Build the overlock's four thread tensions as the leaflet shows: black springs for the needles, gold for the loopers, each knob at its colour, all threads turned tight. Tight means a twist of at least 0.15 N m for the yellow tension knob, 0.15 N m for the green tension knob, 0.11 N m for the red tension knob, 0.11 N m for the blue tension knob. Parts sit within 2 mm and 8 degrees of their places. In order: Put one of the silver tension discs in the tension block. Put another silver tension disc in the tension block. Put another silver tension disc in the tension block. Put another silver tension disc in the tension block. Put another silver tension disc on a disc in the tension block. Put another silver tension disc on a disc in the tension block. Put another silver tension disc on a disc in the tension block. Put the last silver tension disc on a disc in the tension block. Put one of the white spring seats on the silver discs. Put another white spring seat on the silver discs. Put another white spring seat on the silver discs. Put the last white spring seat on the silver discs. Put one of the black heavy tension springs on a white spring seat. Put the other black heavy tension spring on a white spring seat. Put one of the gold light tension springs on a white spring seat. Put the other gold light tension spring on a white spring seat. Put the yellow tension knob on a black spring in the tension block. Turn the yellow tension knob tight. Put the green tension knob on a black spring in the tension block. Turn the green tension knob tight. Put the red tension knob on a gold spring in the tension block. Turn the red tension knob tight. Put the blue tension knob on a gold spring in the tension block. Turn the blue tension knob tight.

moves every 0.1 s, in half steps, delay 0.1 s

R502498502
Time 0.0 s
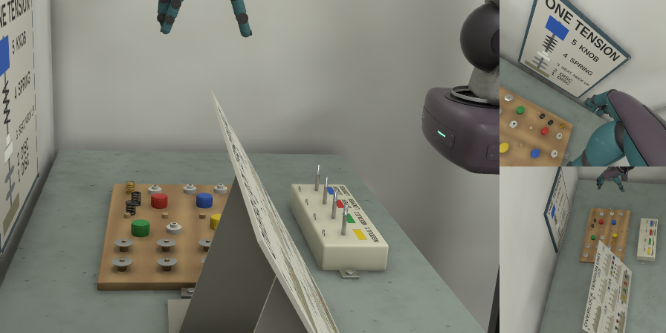C517 R485529527500600500400500498096t515488623i521606624m504606625r487607622l472604602e591444556

R502494502
R502486502e500486500
R502470502e500470500
R502456502e500456500
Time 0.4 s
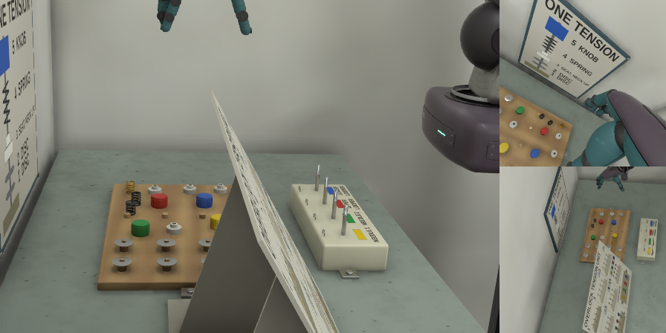C517 R485527527500600500400500498096t515488623i521606624m504606625r487607622l472604602e591442556

R504444502e502450500
R504438502e504448500
R502438502e504448500
R502444502e502450500
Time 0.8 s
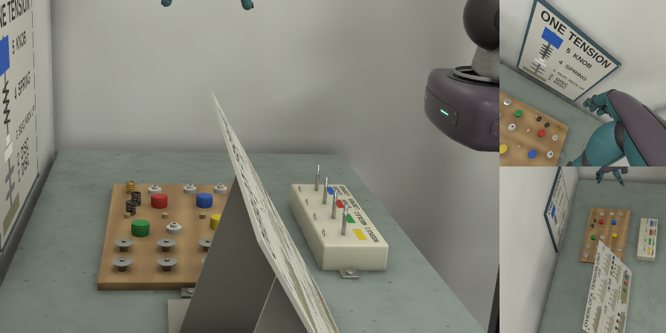C517 R485516527500600500400500498096t515488623i521606624m504606625r487607622l472604602e592433556

R502450502e500452500
R502452502e500452500
R502452502e500452500
R502452502e500452500
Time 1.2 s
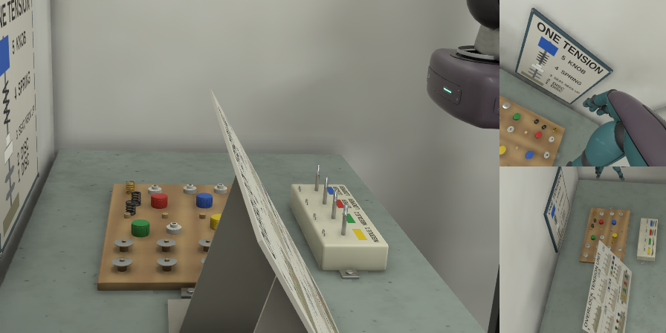C517 R485508527500600500400500498096t515488623i521606624m504606625r487607622l472604602e592424556

R502452500e500452500
R504452500e500452500
R504450502e500450500
R504450502e500450500
